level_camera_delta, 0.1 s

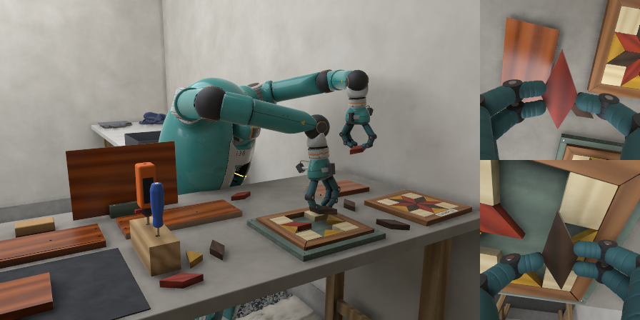R 234 375 1071, 9 99 -10, 71 0 70, 29, tips 0 -25 130, 12 21 130, -12 21 131. L 415 253 1361, 9 99 7, 59 1 -81, 29, tips 0 24 130, 12 -22 132, -12 -22 132. Base. Camera 432, 0 21 98, 100 1 0

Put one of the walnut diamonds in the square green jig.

R505502461498492499485t500514493i500489495m500489495 L500499500500500500485t500486492i500512494m500510495 B500500500
